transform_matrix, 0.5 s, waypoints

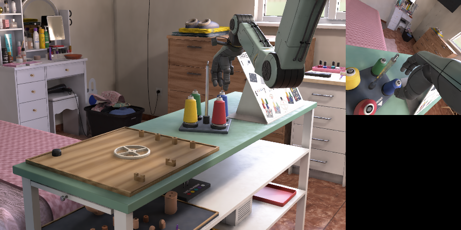R 555 -408 160, 1 -1 -100, 76 -65 2, 58, tips 20 17 149, 31 95 150, 8 95 150, -13 48 79. Base. Camera -245 1083 464, 55 -80 -25, -82 -57 1
matrix: 0.652 0.758 0.014 0.555 0.759 -0.651 -0.012 -0.408 0.000 0.018 -1.000 0.160; gripper: 0.058; thumb: 0.020 0.017 0.149; index: 0.031 0.095 0.150; middle: 0.008 0.095 0.150; ring: -0.013 0.048 0.079
base: 0.000 0.000 0.000

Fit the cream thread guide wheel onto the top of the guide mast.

matrix: 0.651 0.759 0.011 0.556 0.759 -0.651 -0.008 -0.407 0.001 0.014 -1.000 0.168; gripper: 0.060; thumb: 0.020 0.014 0.149; index: 0.030 0.099 0.151; middle: 0.008 0.091 0.148
